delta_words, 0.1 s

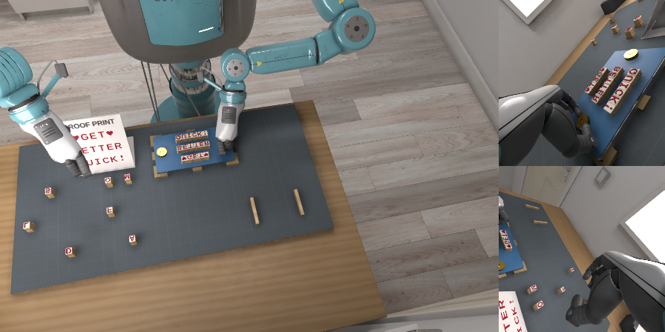R -319 691 328, 0 100 0, 60 0 -80, 21, tips 17 22 106, 17 72 107, 6 44 74. L -23 845 468, 0 100 0, 6 0 100, 11, tips 20 -28 106, 18 -63 108, 6 -45 63. Base. Camera 876, 4 90 43, 100 -5 0

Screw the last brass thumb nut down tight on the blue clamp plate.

R down 1 near 1 tipaway 0 open 1t500499500i500500500m499499500 L left 1 down 6 near 1 cw 6 close 11t499482491i504517490m500500500 B500500500
